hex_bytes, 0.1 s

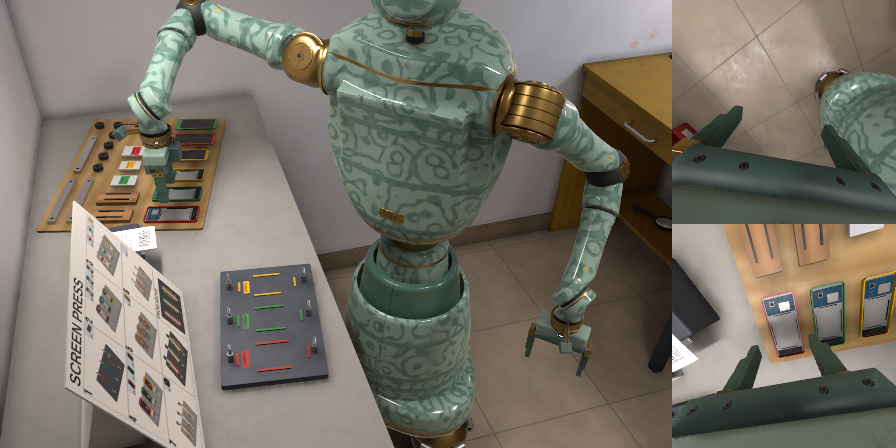R -384 857 1235, 0 100 0, -3 0 100, 66. L 514 1216 1036, 0 100 -1, -87 0 49, 110. Base. Camera 1744, 0 61 79, 100 0 0

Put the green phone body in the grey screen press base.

7FF8247F1800800800661800800800800800800000800800800
